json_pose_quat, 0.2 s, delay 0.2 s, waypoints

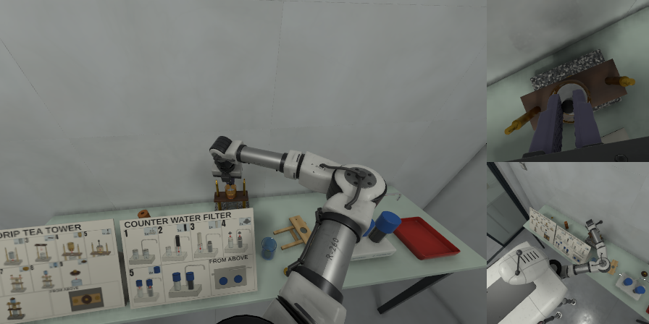R 787 72 232, 36 -4 -93, -9 -100 1, 13. Base. Camera 258 2 701, 82 2 -57, 2 -100 0
{"arm": {"position": [0.787, 0.072, 0.232], "rotation": [0.011, 0.982, -0.044, 0.182], "gripper": 0.013}, "base": [0.000, 0.000, 0.000]}

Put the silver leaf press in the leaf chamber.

{"arm": {"position": [0.787, 0.072, 0.211], "rotation": [0.008, 0.982, -0.049, 0.184], "gripper": 0.000}}
